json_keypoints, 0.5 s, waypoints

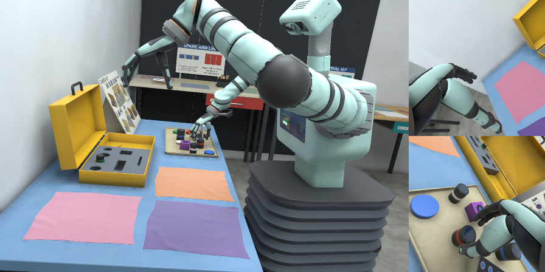R 284 -504 52, 0 0 -100, 95 30 0, 49, tips 13 8 105, 18 70 106, 3 70 106. L 548 153 372, 0 0 -100, -100 0 0, 81, tips 13 10 103, 18 -89 104, 3 -90 105. Base. Camera 566 955 488, -19 -94 -28, -98 17 11
{"right": {"points": [283.8, -504.6, 171.9, 250.9, -514.6, 51.8, 317.1, -493.9, 52.0], "thumb": [12.7, 8.2, 104.6], "index": [18.1, 70.2, 105.8], "middle": [2.9, 70.1, 105.6]}, "left": {"points": [548.2, 152.7, 491.7, 497.6, 152.7, 371.9, 598.2, 152.8, 371.6], "thumb": [12.7, 10.3, 103.3], "index": [17.8, -89.0, 104.3], "middle": [3.4, -89.5, 105.3]}, "base": [0.0, 0.0, 0.000]}

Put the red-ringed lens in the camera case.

{"right": {"points": [283.6, -504.3, 156.8, 250.9, -514.3, 36.7, 316.9, -493.7, 36.9], "thumb": [13.1, 8.8, 104.6], "index": [18.1, 70.4, 105.8]}, "left": {"points": [548.2, 152.7, 491.6, 497.8, 152.7, 371.7, 598.4, 152.8, 371.6]}, "base": [0.1, 0.1, 0.000]}
